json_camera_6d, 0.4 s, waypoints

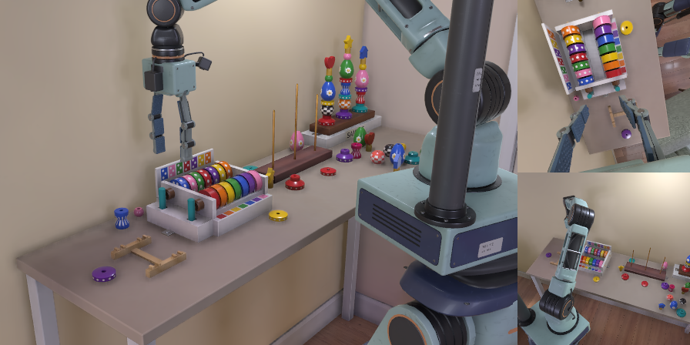R -179 -52 1243, -1 93 36, 77 23 -59, 69. Base. Camera 591, 1 -93 -36
{"arm": {"position": [-0.179, -0.052, 1.243], "rotation": [0.637, -0.270, 0.722, 0.771, 0.234, -0.593], "gripper": 0.069}, "base": [0.000, 0.000, 0.000]}

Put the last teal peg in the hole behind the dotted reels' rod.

{"done": true}
